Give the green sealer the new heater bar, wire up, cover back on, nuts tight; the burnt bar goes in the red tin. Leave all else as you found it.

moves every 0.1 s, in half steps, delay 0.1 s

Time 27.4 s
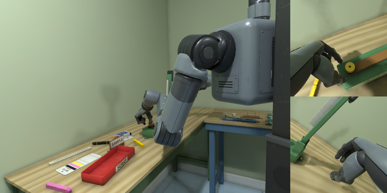C508 R578559592474594521427466559037t517520624i526573625m506574624r487540567e658529491 L498581521524594525584493446018t517478624i526430625m506456576r487460567e517556406

L535502532
L538500528
L535498508t503496500
L528496480
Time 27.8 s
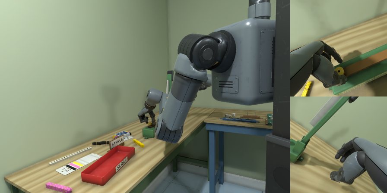C508 R578559592474594521427466559037t517520624i526573625m506574624r487540567e658529491 L503581528524594525584493446020t516479624i526430625m506456576r487460567e520555413

L505496464t500499500
L482500462
L469504464
L468506466t500501500i500503500e479496488
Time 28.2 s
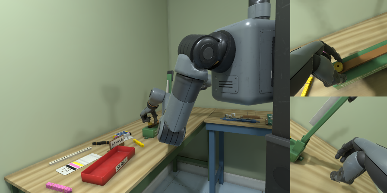C508 R578559592474594521427466560037t517520624i526573625m506574624r487540567e658529491 L505580524524594525584493446019t517477624i526427625m506456576r487460567e521557408

L479502488i500503500
L487500510
L505502524
L520504524
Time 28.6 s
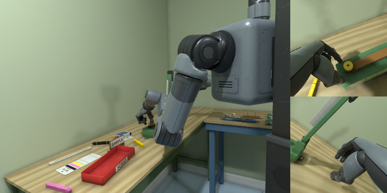C508 R578559592474594521427466560037t517520624i526573625m506574624r487540567e658529491 L499581521524594525584493446019t517478624i526430625m506456576r487460567e518556406

L518502514
hold
hold
hold
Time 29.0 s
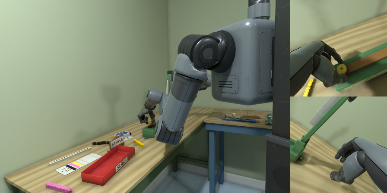C508 R578559592474594521427466560037t517520624i526573625m506574624r487540567e658529491 L502581525524594525584493446019t517478624i526430625m506456576r487460567e519556409

Lt500497500i500503500
Lt500495500i500506500
hold
Lt500495500i500506500
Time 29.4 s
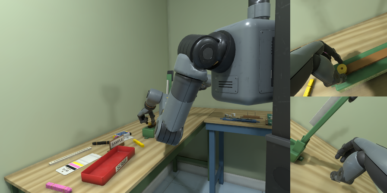C508 R578559592474594521427466560037t517520624i526573625m506574624r487540567e658529491 L502581525524594525584493446015t517476624i525433625m506456576r487460567e519556409

Lt500501500
Lt500496499i499505498m500500499r500500499
Lt501490497i499510496m500501497r500500497
Lt501485496i499512495
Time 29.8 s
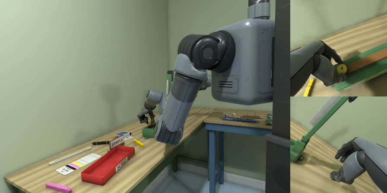C508 R578559592474594521427466560037t517520624i526573625m506574624r487540567e658529491 L502581525524594525584493446012t517475624i525436625m506456575r487460567e519556409

Lm500500497r500500497
Lm500500497r500500497
Lm500500497r500500497
Lt503488497m500500497r500500497
